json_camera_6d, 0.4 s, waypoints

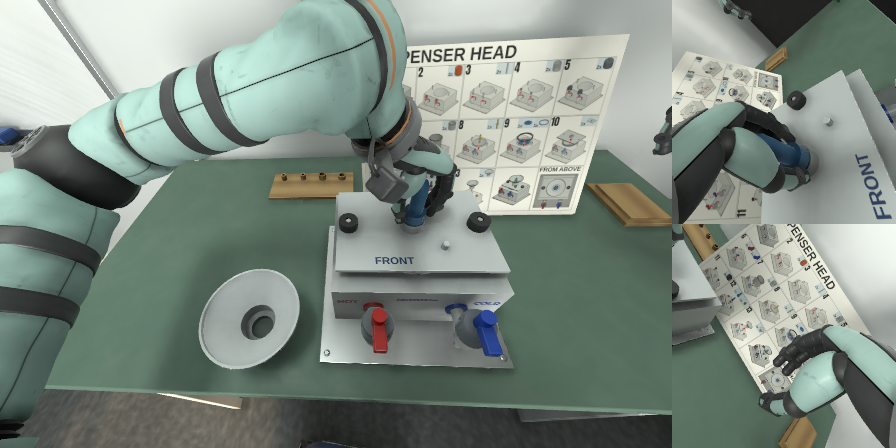R 371 -72 247, 6 66 75, -28 -71 64, 31, tips 12 18 104, 20 61 105, 5 61 105. L 105 -18 316, 4 66 75, -92 32 -23, 29, tips 13 -17 105, 20 -59 106, 5 -60 106. Base. Camera 383, -6 -65 -75
{"right": {"position": [0.371, -0.072, 0.247], "rotation": [-0.959, 0.247, -0.142, -0.279, -0.713, 0.643], "gripper": 0.031, "thumb": [0.012, 0.018, 0.104], "index": [0.020, 0.061, 0.105], "middle": [0.005, 0.061, 0.105]}, "left": {"position": [0.105, -0.018, 0.316], "rotation": [0.388, 0.681, -0.620, -0.921, 0.319, -0.225], "gripper": 0.029, "thumb": [0.013, -0.017, 0.105], "index": [0.020, -0.059, 0.106], "middle": [0.005, -0.060, 0.106]}, "base": [0.000, 0.000, 0.000]}

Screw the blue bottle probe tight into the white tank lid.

{"right": {"position": [0.372, -0.071, 0.247], "rotation": [-0.959, 0.247, -0.141, -0.278, -0.713, 0.643], "gripper": 0.031, "thumb": [0.012, 0.017, 0.105], "index": [0.020, 0.061, 0.105], "middle": [0.005, 0.061, 0.105]}, "left": {"position": [0.105, -0.017, 0.316], "rotation": [0.957, 0.177, -0.229, -0.284, 0.729, -0.623], "gripper": 0.033, "thumb": [0.013, -0.018, 0.105], "index": [0.020, -0.061, 0.106], "middle": [0.005, -0.061, 0.106]}, "base": [0.000, 0.000, 0.000]}
